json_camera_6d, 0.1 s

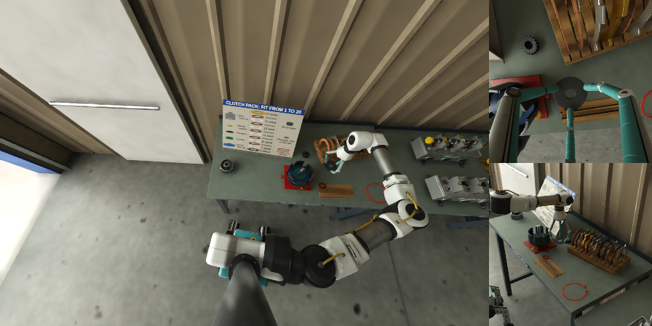R 536 15 1085, 1 42 91, 77 58 -27, 58, tips 0 -35 199, 32 19 199, -30 17 199. Base. Camera 1116, -1 -42 -91
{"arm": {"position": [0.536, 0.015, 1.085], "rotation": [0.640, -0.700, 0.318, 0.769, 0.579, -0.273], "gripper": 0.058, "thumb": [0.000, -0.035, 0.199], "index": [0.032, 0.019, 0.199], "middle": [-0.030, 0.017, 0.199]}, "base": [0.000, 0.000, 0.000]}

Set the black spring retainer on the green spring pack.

{"arm": {"position": [0.467, 0.012, 1.049], "rotation": [0.746, -0.604, 0.281, 0.666, 0.673, -0.323], "gripper": 0.044, "thumb": [0.000, -0.022, 0.197], "index": [0.015, 0.009, 0.195], "middle": [-0.015, 0.008, 0.196]}, "base": [0.000, 0.000, 0.000]}
